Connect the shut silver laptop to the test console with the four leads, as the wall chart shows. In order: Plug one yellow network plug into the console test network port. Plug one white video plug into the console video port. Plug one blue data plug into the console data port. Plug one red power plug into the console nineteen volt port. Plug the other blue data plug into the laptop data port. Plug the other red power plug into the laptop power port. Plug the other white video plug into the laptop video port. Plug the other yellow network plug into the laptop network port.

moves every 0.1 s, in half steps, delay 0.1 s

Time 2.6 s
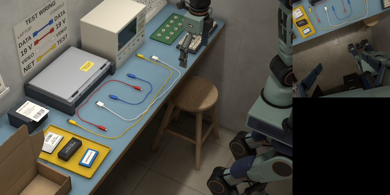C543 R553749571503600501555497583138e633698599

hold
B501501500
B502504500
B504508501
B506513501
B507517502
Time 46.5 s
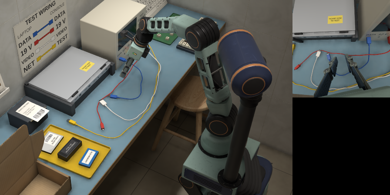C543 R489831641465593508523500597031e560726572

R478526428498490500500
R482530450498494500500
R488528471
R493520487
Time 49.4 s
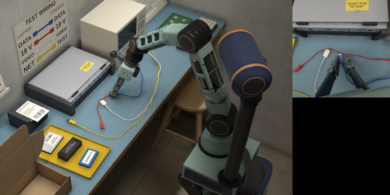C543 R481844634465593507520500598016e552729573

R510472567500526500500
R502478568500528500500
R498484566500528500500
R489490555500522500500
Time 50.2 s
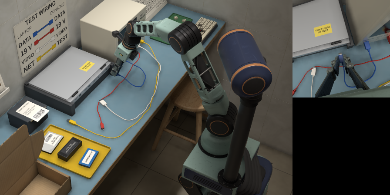C543 R479837656469594517548500588016e544734577

hold
R500500500
hold
hold
R496498506
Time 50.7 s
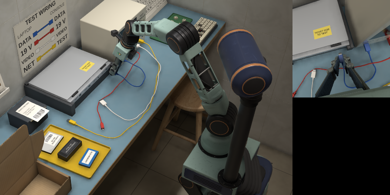C543 R478837657469594517549500587016e542734578

R489498511
R487500511
R487500507
R487498507502500502500
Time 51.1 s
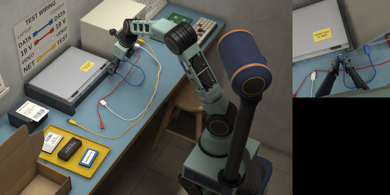C543 R476837659469594517549500587016e541736579

R489500507
R489500507
R485500507
R483500509
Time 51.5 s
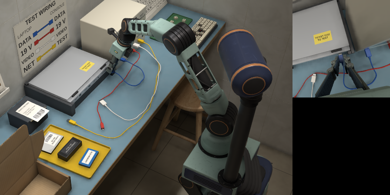C543 R474837660469594517548500587016e539737580

R481500510
R481500510
R490500505
R496500502
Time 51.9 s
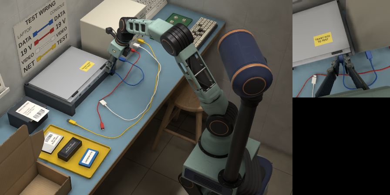C543 R473837661470594516549500587016e537738581

R504500498
R504500496
hold
hold
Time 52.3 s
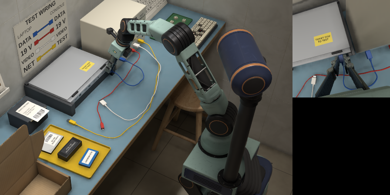C543 R473837661468593518549500587016e539737580

R504500498498500500511
hold
hold
hold
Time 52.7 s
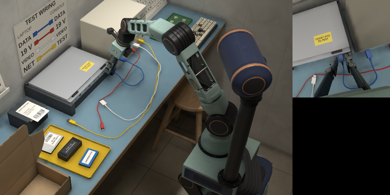C543 R473837660468593517549501587027e539737580

R504490496
R509472493
R510462475500492498500
R504466450500478498500
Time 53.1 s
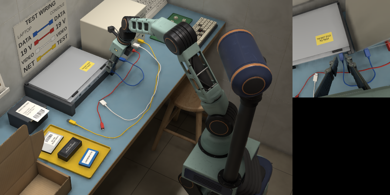C543 R474833659468593517548501588027e541736579

R496478431500462500500
R494486431500450500500
R493492435500442500500
R491496439500440500500
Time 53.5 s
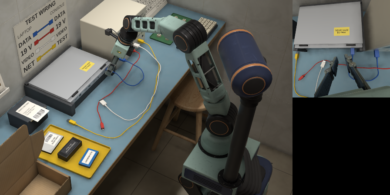C543 R474828645465593507519500598027e548731576

R493498443500442500500e502500502
R493498445498442498500e496504504
R493500445498442498500
R494502451500444500500
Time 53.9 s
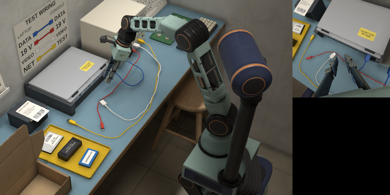C543 R472828633466594491475500597027e550730576

R494502449500442500500
R494502451500442500500
R494504451498442500500
R494504451498442500500
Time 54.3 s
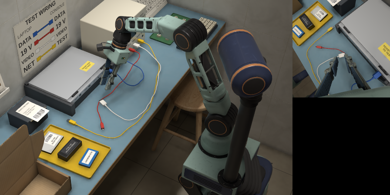C543 R471828621473594478436500577027e549732579

R494504451500442500500
R494506449500442500500
R494508447500442500500
R492508447500442500500
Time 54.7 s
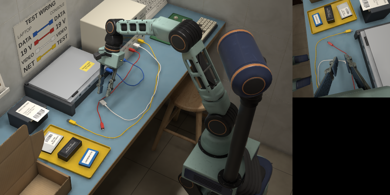C543 R470830611485594468409500541027e545734580

R493510445498444500500
R494514447498448498500e473514492
R496514451500454498500
R496516455500462500500
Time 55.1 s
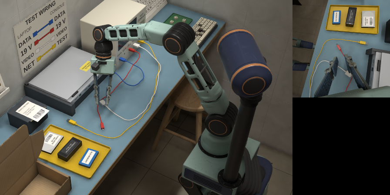C543 R468832598502593464400501497027e538738579

R497516466500470500500
R497518470500474500500
R498518478500484500500
R499520484500492500500
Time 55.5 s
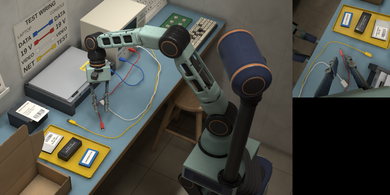C543 R468836592508593466402501479027e536739579

R501516490
hold
hold
hold
R500500500
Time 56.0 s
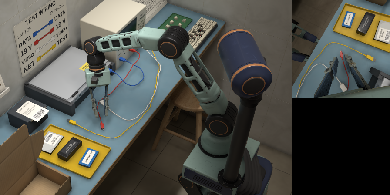C543 R468838590509594466403501477027e535739578

R500508498
R501522492498500500500
R501536486
R503542486
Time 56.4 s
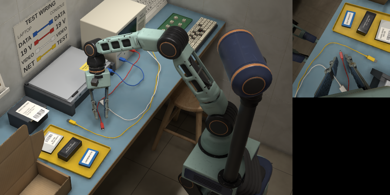C543 R468842589509593465403501477027e534740578

R503536486
R503528488
R501518492
R500512496
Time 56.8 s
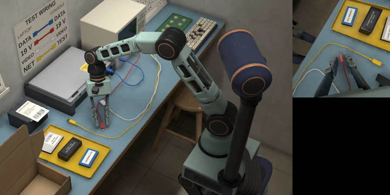C543 R469849586509593465403501477027e532741578

R500504500500500502473
hold
R500500500500500500500
hold
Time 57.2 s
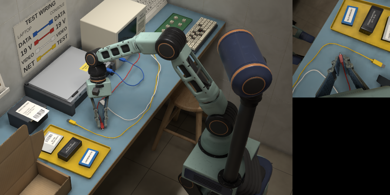C543 R469850586508593465403500477012e533741578

hold
hold
R497498508
R490494523
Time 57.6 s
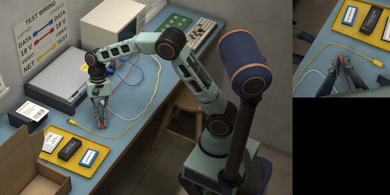C543 R468850586509593465403500477012e532741579

R481486541500504500500
R473478554500510500500
R480462552500522500500
R491444537500538500500e520484498
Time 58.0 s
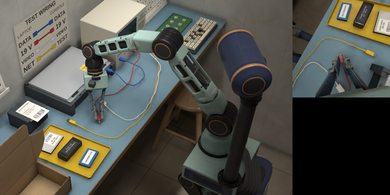C543 R464846595507593464402501482012e530744582

R508434523500550500500e540464483
R525440512500554500500
R540454505500554500500
R546466502500552500500
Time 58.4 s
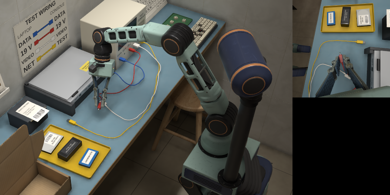C543 R468832600491593465403500525012e542735578

R550476502500552498500
R550484504500552498500
R551490508500552498500
R551496512500552498500
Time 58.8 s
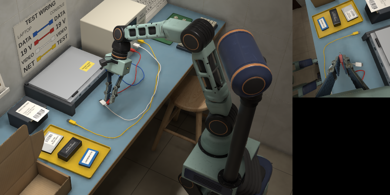C543 R478828600480593470418500557012e554728573

R549500518500552500500
R546504524500554500500
R542506532500554498500
R535510539500552498500
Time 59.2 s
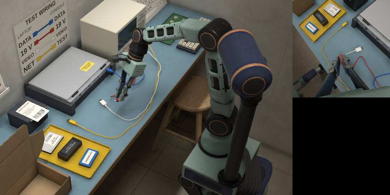C543 R489828605469593480447500585012e568723568

R528512545500552498500
R524512548500554500500
R514512551500552500500
R501514556500554498500
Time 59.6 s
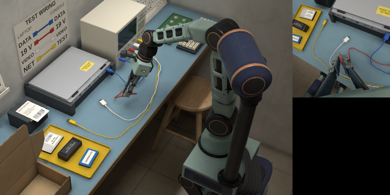C543 R494831615464593494485501599012e574722566

R487514557500552498500
R475514554502550500500
R468512547502546500500
R462510541502542500500
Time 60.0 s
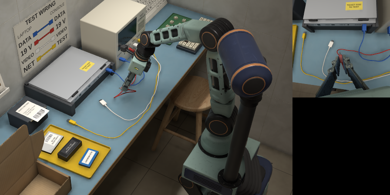C543 R491834627466594507524501597012e570723568

R465510533500534500500
R470508528500526500500
R466506525500518500500
R457508529502510500500
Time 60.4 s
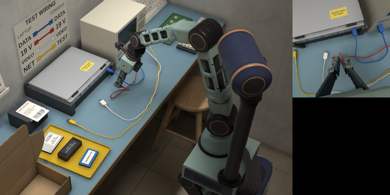C543 R484836634469594515546501589012e561725570

R451508530e451520510
R451506528500502502500e453522512
R460502523
R472502518
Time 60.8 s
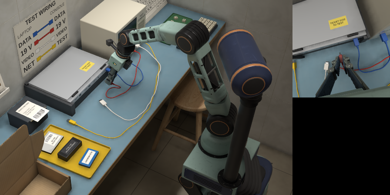C543 R472837641469594516549501587012e548731573

R483502509
R492500503
hold
hold
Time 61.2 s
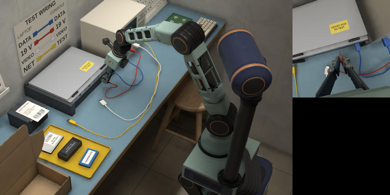C543 R470838642469594516549501587012e546732574

hold
R498498506
R493496511502500502500
R489498511
R487500509
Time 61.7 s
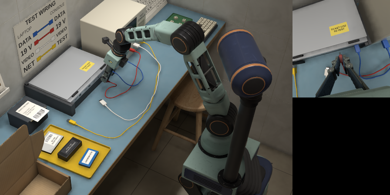C543 R469837643468593517549501587012e546732575

R487500507
R490500505
R490500505
R485500507
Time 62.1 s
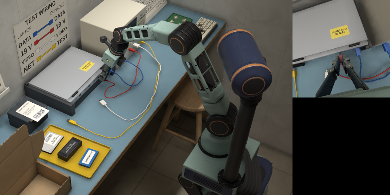C543 R467837645469593517549501587012e544733576

R481500510
R479500512
R481500510
hold
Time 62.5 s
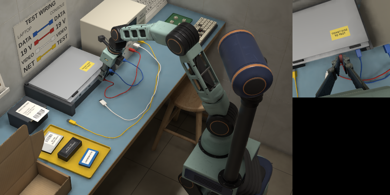C543 R465837646470594516549501587012e542735577

R498500502
R504500498
hold
R504500498
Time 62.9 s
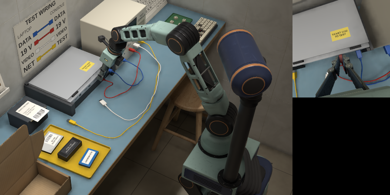C543 R465837646468593517549501587012e543734577

hold
hold
R504498498500500498511
hold
hold
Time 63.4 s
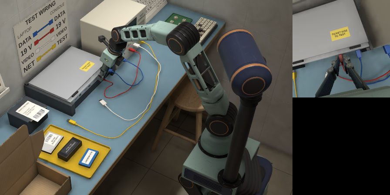C543 R465837646468593517549500587020e543734577

hold
R502494498
R508478495
R514466481500502500500
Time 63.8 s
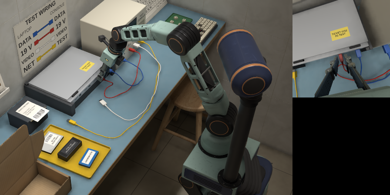C543 R466836645469593517549500587023e543734576

R517466459500506500500
R515476439500514500512
R514488425500524500500
R513500419498530500500
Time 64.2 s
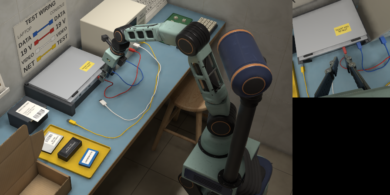C543 R469830633470593521558500582035e552728567

R511510417498530498500
R508520426500528498500
R505530442500524498500
R501532462498516500500
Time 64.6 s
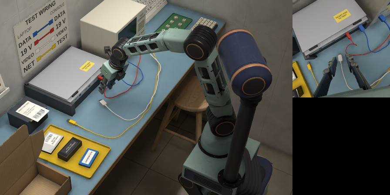C543 R471833618475593526572500569035e555726560

R500530482498508500500
R499522494500504500500
R498510498
hold
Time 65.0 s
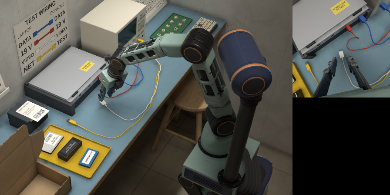C543 R471838615476593528576500565035e553727557

hold
hold
R498514504500500500494
R493530507502502502500
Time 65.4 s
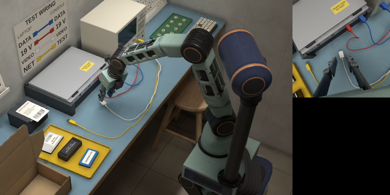C543 R471838615476593528576500565035e553727557

R491540511504502502500
R491540511504500502500
R493534509502500502500
R496524506
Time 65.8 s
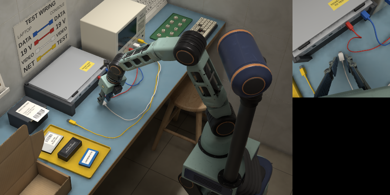C543 R469847617475592530577500564029e547730557

R496512504
R498506502
hold
R500500500
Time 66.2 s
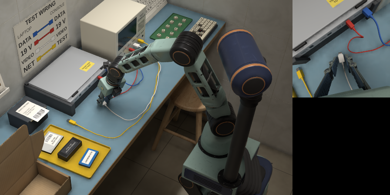C543 R469849618475592530577500564029e544731558

R500500500500500500471
hold
hold
hold
hold
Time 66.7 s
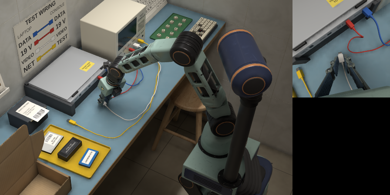C543 R469849618475592530577500564020e544731558

hold
hold
hold
R500486502500498500500
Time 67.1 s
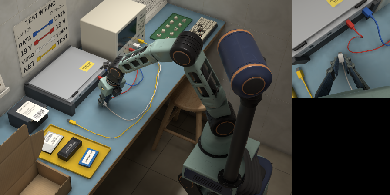C543 R469849618475592530577500564020e544731558

R498472504500496500500
R495464510500486500500
R491464515500476500500
R488468519498472500500
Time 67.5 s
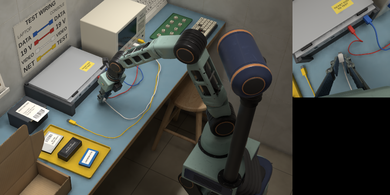C543 R468843619473592528572500570020e547730559

R486472521498470498500
R484478527498470498500
R480484526498474500500
R480490520500480500500
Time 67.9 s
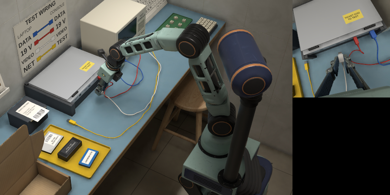C543 R465838624469593520555500584020e550729566

R485496515500488500500
R491498507
hold
hold
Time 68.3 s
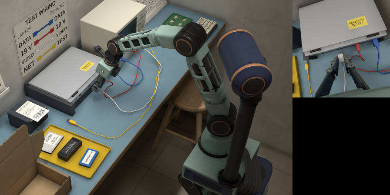C543 R462837627468593517548501588020e548730570

R496500504
R489500509
R487502509
R489500507
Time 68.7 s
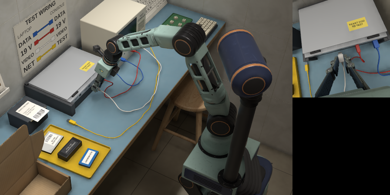C543 R460837628468593517548501588020e547731570

R490500505
R490500505
R487500507e484508499
R487500509
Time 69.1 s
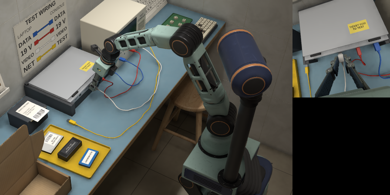C543 R458837629468593517548501588020e545732571

R483500509
R481500510
R481500510
R489500507
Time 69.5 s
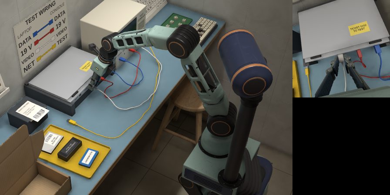C543 R456837630469594516548501588020e542734572

R496500502
R502500498
R504500498
R504500498
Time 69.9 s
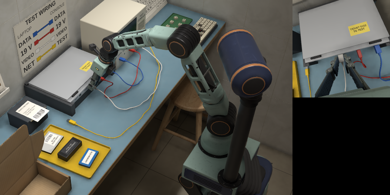C543 R456837630467593517548501588020e543733571

hold
hold
R504500498500500498511
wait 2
R500500500
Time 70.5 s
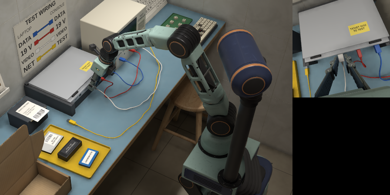C543 R457837630468593518548500588028e543733571

R502492498
R508474495
R508464479
R498468452
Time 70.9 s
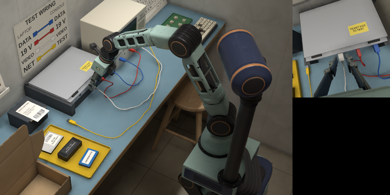C543 R458834629468593517548500588031e545732570

R486478427498500500497
R477486414500500500497
R472496407500502498500
R468504405
